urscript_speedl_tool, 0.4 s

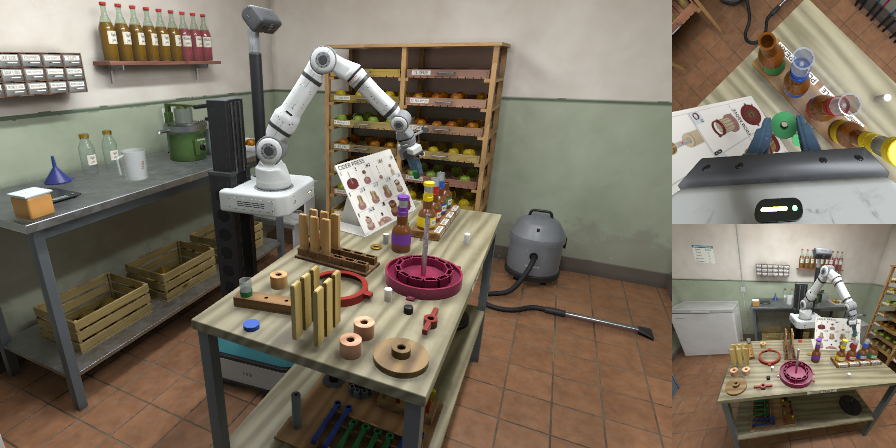R 334 428 1751, 37 92 16, 41 0 -91, 34. Base. Camera 647, 0 35 93, 100 0 0

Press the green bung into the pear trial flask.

speedl(in_tool([0.199, -0.062, 0.101, 0.07, 0.00, -0.14]), a=5)
rq_move(192)
set_base([0.000, 0.000, 0.000])
